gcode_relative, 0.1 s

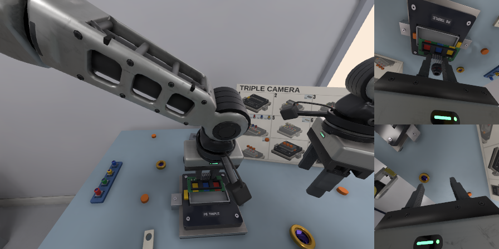R 275 -304 142, 1 0 -100, 83 -55 1, 64. L 337 -84 104, 26 -2 -97, 7 100 0, 27. Base. Camera 129 -11 385, 85 -10 -52, -12 -99 0

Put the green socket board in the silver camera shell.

T2 G91 G1 X-1.6 Y-0.9 Z-4.7 A0.0 B0.0 C0.0 S0.0
